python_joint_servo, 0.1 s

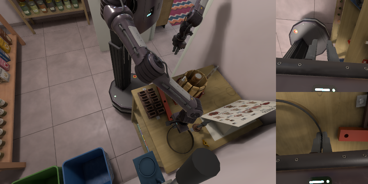R joints 75 23 -118 44 -55 13 -119, 587 -277 804, 0 0 -100, -84 54 0, 2. L joints 89 58 -126 131 -60 -24 -143, 280 213 895, 0 0 -100, 86 -50 0, 22. Torso joints 824. Base. Camera 481 -614 1618, -25 42 -87, 79 61 6
right.servo_j([1.308, 0.405, -2.060, 0.772, -0.965, 0.226, -2.071])
right.gripper.move(0.002)
left.servo_j([1.553, 1.005, -2.206, 2.293, -1.053, -0.421, -2.494])
left.gripper.move(0.022)
torso.move(0.824)
base.move(0.000, 0.000, 0.000)

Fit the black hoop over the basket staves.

right.servo_j([1.427, 0.505, -2.024, 0.970, -1.055, 0.177, -2.030])
right.gripper.move(0.000)
left.servo_j([1.553, 1.007, -2.207, 2.294, -1.053, -0.423, -2.494])
